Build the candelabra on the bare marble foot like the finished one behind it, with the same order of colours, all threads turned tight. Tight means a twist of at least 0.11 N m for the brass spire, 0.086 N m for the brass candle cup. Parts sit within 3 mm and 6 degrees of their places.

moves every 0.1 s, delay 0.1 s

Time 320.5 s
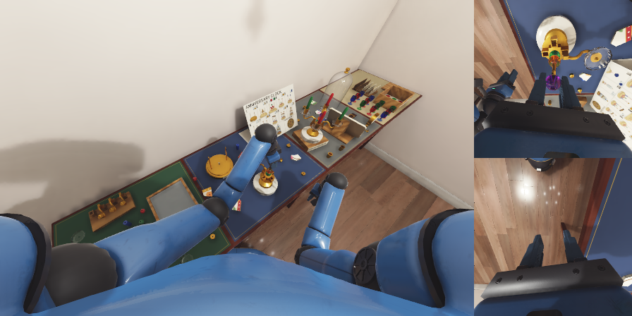C555 R597703323500600500425500566041e556654255 L539657353528596510469499595029e477634290 E499554

L500508500
L500517500
L500524500
L500519500
L500509500
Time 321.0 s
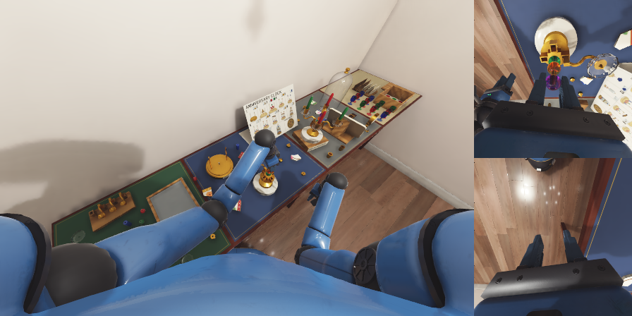C555 R597703323500600500425500566041e556654255 L539666353528596509469500595029e476636288 E499554

hold
hold
L500500500500500500512
hold
hold
hold
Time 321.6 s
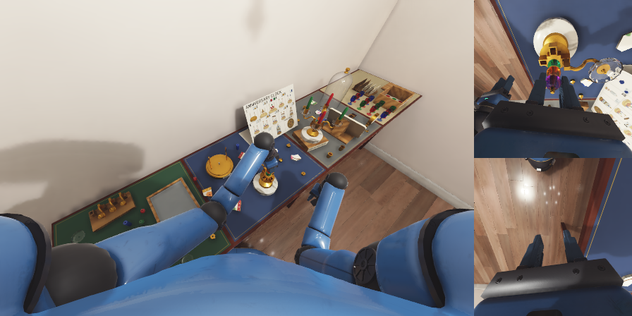C555 R597703323500600500425500566041e556654255 L539667353528595510469499595029e476636288 E499554

hold
hold
L500500500
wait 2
L500485499
L498470499
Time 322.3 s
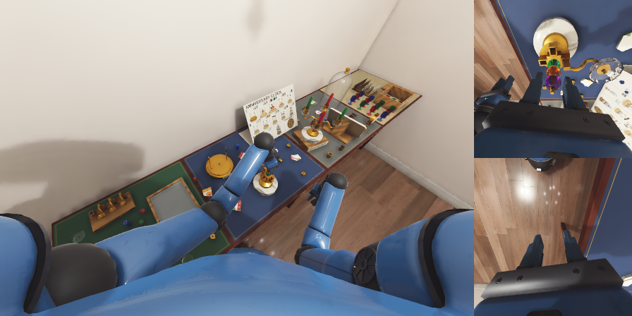C555 R597703323500600500425500566041e556654255 L539665353528596510469500595041e476636288 E499554

L490463501500498500500
L478464502500495499500
L460480502500492499500
L444499503499488499497
L438510503499486499500
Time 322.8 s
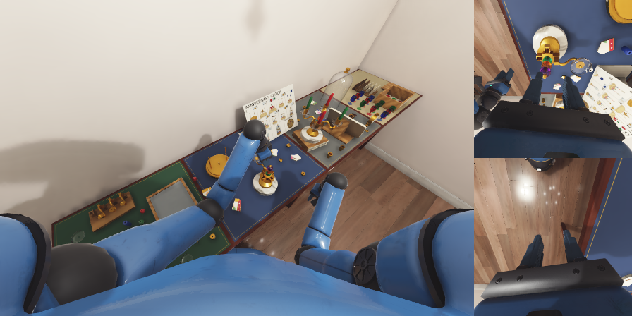C555 R597703323500600500425500566041e556654255 L522652355528595513457500590041e469638289 E499554

L437514502500485500500
L438515501500484500500
L439515500499484500500
L439515499499483501500
L438515498498483502496
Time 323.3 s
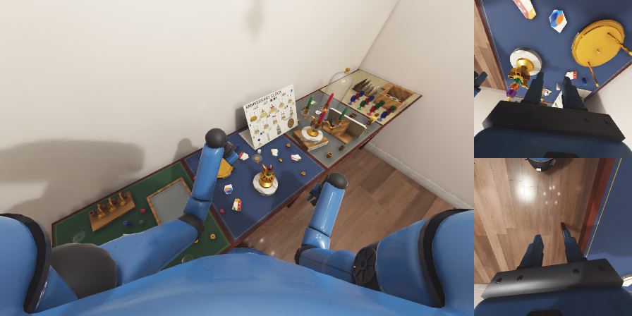C555 R597703323500600500425500566041e556654255 L487660355524595520432501573038e453647279 E499554

L437514498498482502500
L437514497498481502500
L437514496497481502500
L438513495496481502496
L438512494496480502500
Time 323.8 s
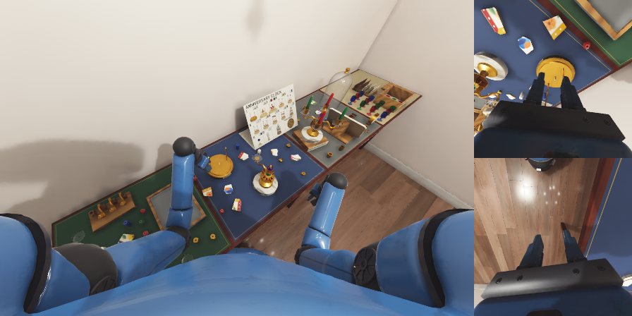C555 R597703323500600500425500566041e556654255 L452668354514597522410503544030e443651271 E499554

L438512493496480502500
L437512492496480502500
L437511491496480502500
L438510490495480502500
L438509490495480501500
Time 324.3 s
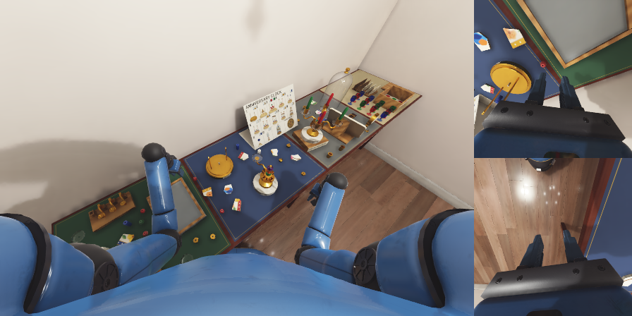C555 R597703323500600500425500566041e556654255 L417674349504598517400502507030e435651270 E499554

L438509489495480501500
L438509488494481501500
L438508487494481500500
L439507486495481500500
L439507485496482501500
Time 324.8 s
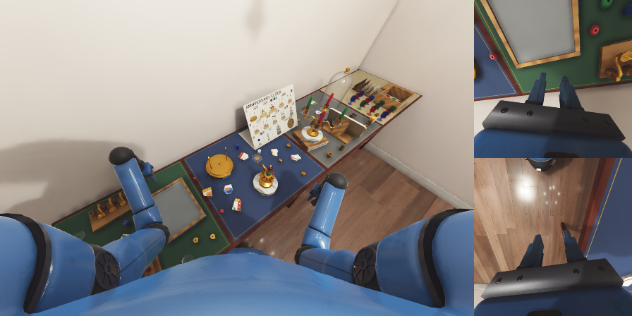C555 R597703323500600500425500566041e556654255 L383679342500600507405502470030e423647274 E499554

L439507485496483501500
L439508485497483500500
L441510486499484500500
L450511487500487501500
L462510489500490501500
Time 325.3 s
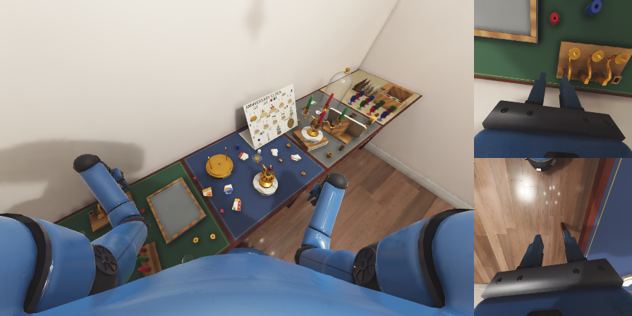C555 R597703323500600500425500566041e556654255 L351684334499600503418500442030e408641278 E499554

L479505495500495500500
hold
R501500500 L500500500500500501500
hold
hold
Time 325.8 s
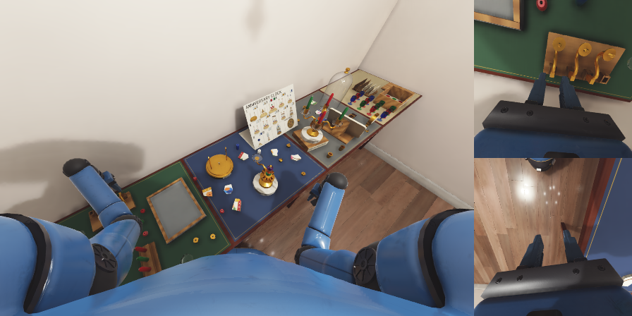C555 R597703323500600500425500566041e556654255 L345686332498600503421500438030e405640278 E499554

L501506500
L501514500
L501518500
L500519500
L500518500500500501500
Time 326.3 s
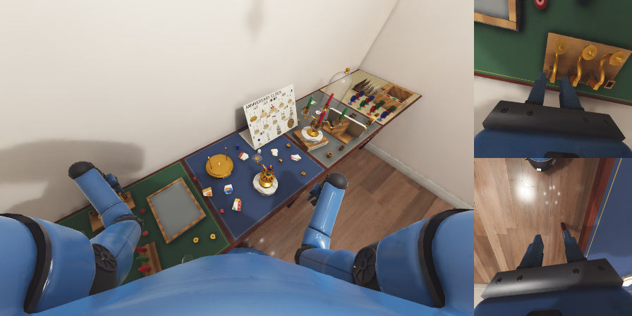C555 R597703323500600500425500566041e556654255 L346693332498600502421500439030e406640277 E499554

L500515500
L500511500
L500506500
L500503500
hold
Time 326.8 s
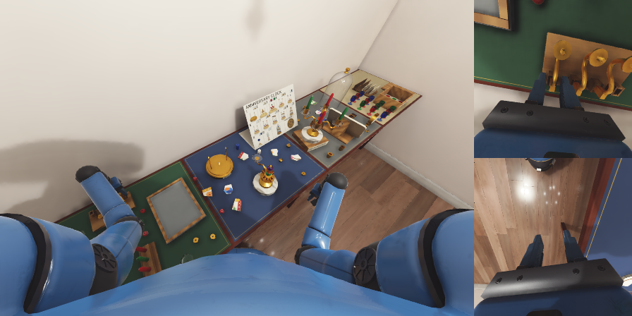C555 R597703323500600500425500566041e556654255 L346699332497600502421499439030e406641277 E499554

hold
L500499500500500500471
hold
hold
hold
hold
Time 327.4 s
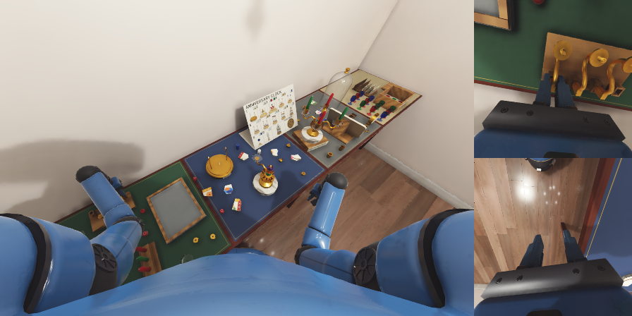C555 R597703323500600500425500566041e556654255 L346699332497600502421499439010e406641277 E499554

hold
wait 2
L500483499
L500466499
L504457500
L513455502501500499500
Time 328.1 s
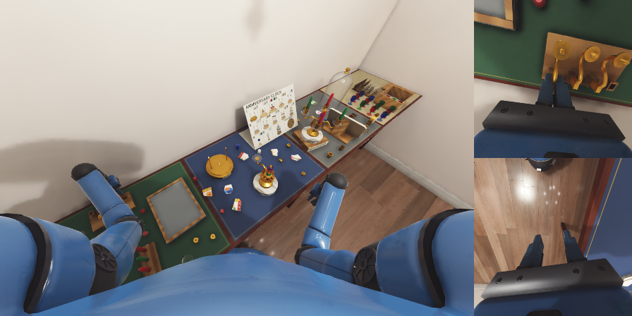C555 R597703323500600500425500566041e556654255 L346689332497600503421499439009e406641277 E499554

L533466507503500499500
L551481511504501499500
L561493511504501498500
L564498511505502498500
L565501510505503497500
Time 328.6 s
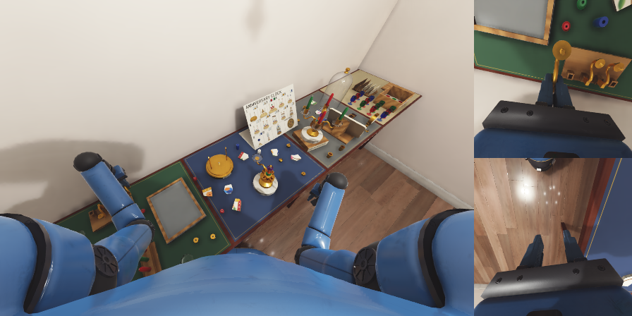C555 R597703323500600500425500566041e556654255 L369676337499600509420505440009e420647273 E499554

L564502509504504496500
L564502509504505495500
L565502508504505495500
L566501506503506495500
L566500505502507494500
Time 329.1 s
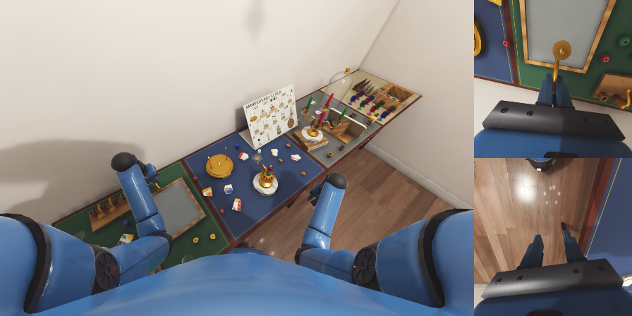C555 R597703323500600500425500566041e556654255 L405677341506598517416514447009e433652264 E499554

L566499505501507493500
L566499504500507493500
L565498502500508493500
L566498501499509493500
L566497500498509493500
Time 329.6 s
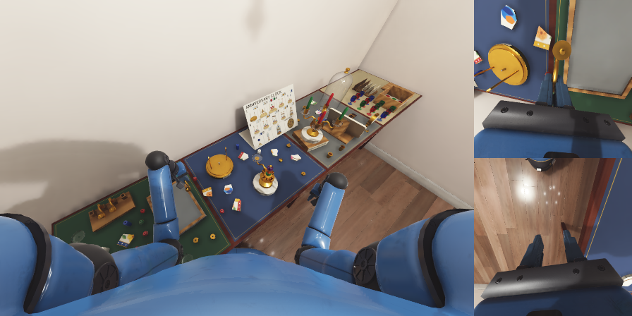C555 R597703323500600500425500566041e556654255 L441676343520597516412525460009e440653262 E499554

L566496499497508493500
L566496498497508493500
L566495497496508494500
L565494497495508495500
L565494496495508496500
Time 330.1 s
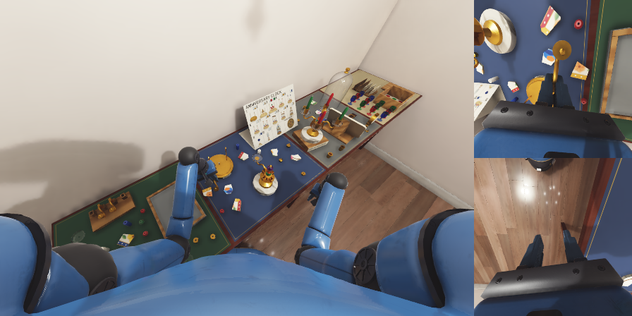C555 R597703323500600500425500566041e556654255 L477674342532595506410532472009e447651268 E499554

L564494495495507497500
L564493494494506498500
L564493493493504499500
L564493493493502501500
L562493495494499505500
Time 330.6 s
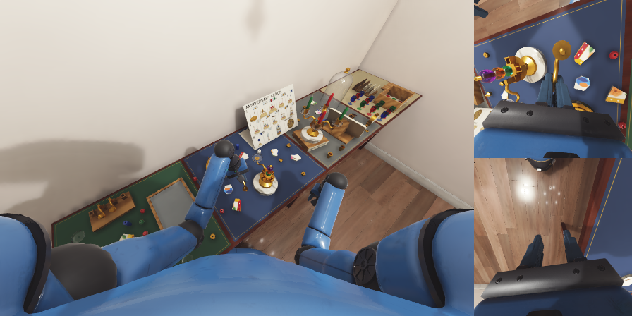C555 R597703323500600500425500566041e556654255 L512671338534594491408531478009e461646279 E499554

L561494498495495510500
L555497505498487516500
L546500512502479521500
L532502514506477519500
L518502514508480514500
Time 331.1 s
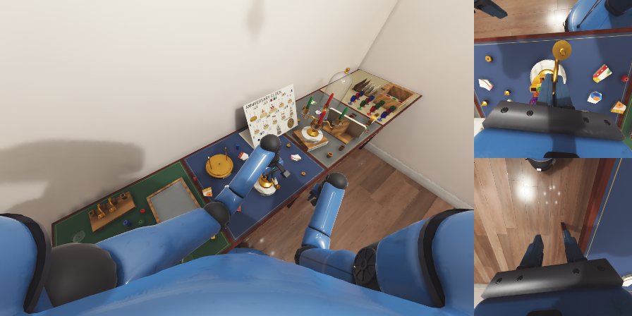C555 R597703323500600500425500566041e556654255 L541669341508599493411504456009e485631289 E499554

L507502509506488507500
L502500503
hold
hold
L496504504
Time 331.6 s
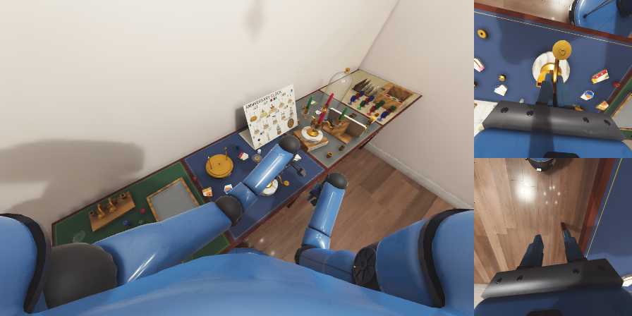C555 R597703323500600500425500566041e556654255 L545670344500600500418500443009e488628289 E499554

L493508508500500501500
L494508506
L497505503
L499506500
L500507499
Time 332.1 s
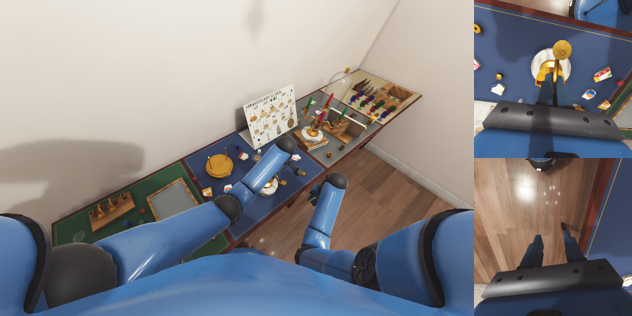C555 R597703323500600500425500566041e556654255 L542674346499600500418499443009e487628290 E499554

L500510499
L499513500
L499510500
L499506500
L499503500
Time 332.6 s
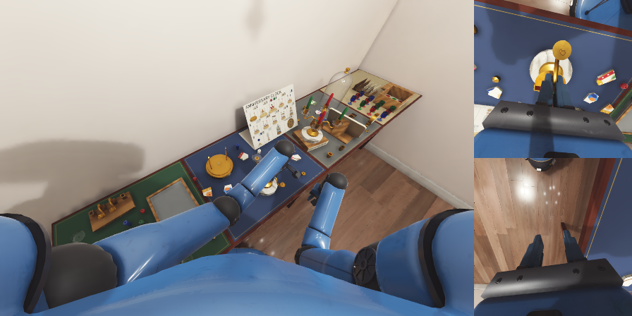C555 R597703323500600500425500566041e556654255 L542679346499600500418500443009e487629289 E499554

hold
hold
L499501500500500500512
hold
hold
hold
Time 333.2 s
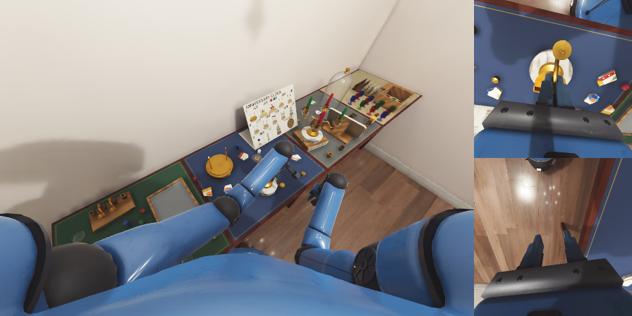C555 R597703323500600500425500566041e556654255 L542680346500600501418500443015e486629290 E499554

hold
hold
hold
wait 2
L501485500
L502470499
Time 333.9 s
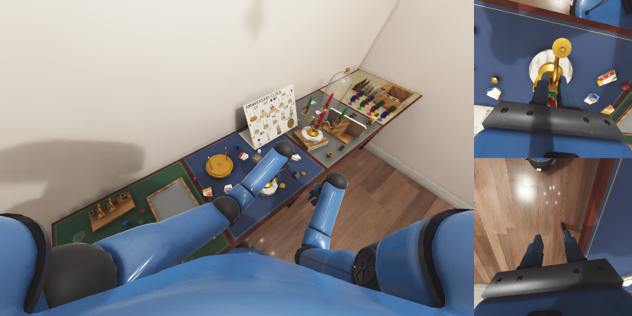C555 R597703323500600500425500566041e556654255 L542679346499600500418500443021e487629290 E499554

L505462494501500499500
L506459490501501497500
L495460496503504489500
L481463505506507480500
L462476508507508481500
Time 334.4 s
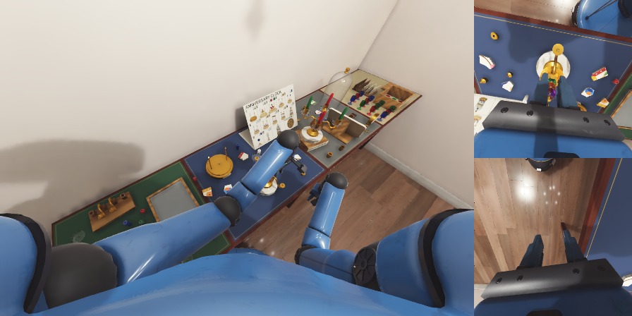C554 R597703323500600500425500566041e555654255 L541658344512599505416513447021e481633288 E499554

L447492508508507488500
L440504505507505494500
L440510503506503498503
L439513502505502501500
L439514501504501502500
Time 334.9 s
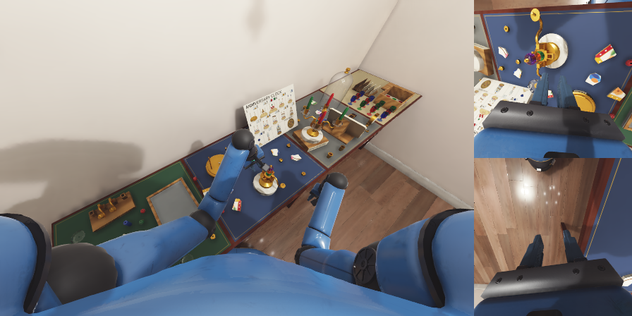C555 R597703323500600500425500566041e556654255 L512656347529594515415533459021e461645279 E499554

L438514500504499503500
L437514499503498504500
L437513498502498505500
L437513498502497505500
L437513497501496505500
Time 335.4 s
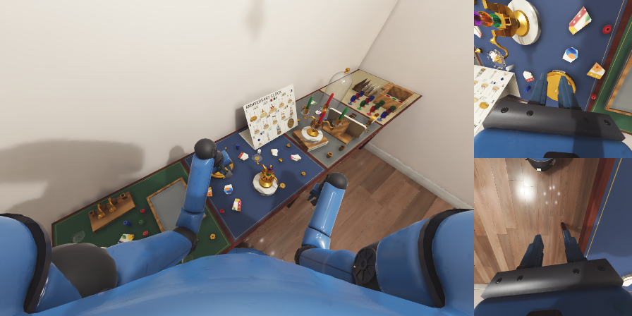C555 R597703323500600500425500566041e556654255 L478663347523595522414531459024e447651269 E499554

L436512495501496506503
L436512494500496506500
L437512494499495506500
L437511493498494506500
L437511492498494506503
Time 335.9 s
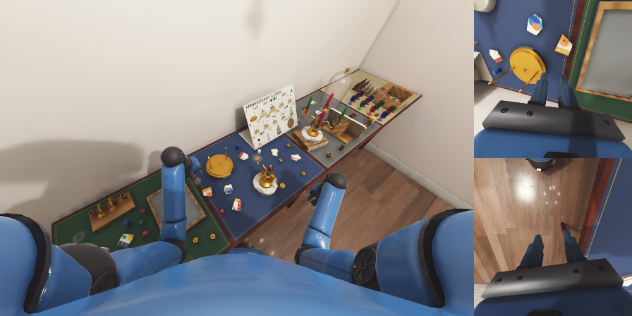C555 R597703323500600500425500566041e556654255 L443669345512596523415523452027e440653262 E499554

L436511491497495506500
L436510490497495506500
L437509489496495505500
L437508488496495504500
L437508488496496503500
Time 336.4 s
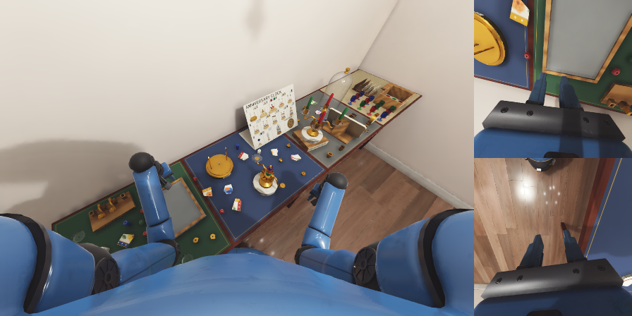C555 R597703323500600500425500566041e556654255 L408674339502598518418512443028e434652263 E499554

L437508487495497503500
L438507485494497503500
L438506484494498502500
L438506484495499501500
L438506484496499501500
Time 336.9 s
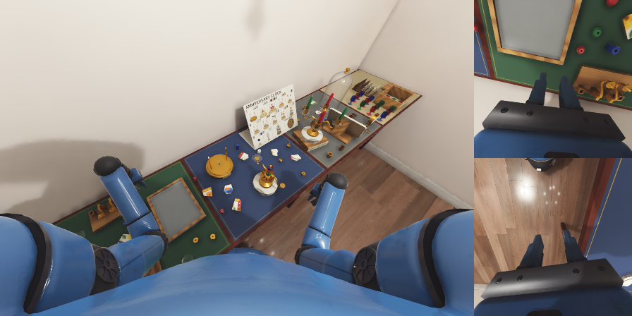C555 R597703323500600500425500566041e556654255 L374678332498600509421504439028e421648269 E499554

L439506483496499501500
L439506481497500500500
L440507480498501500500
L441509479498500500500
L449511480
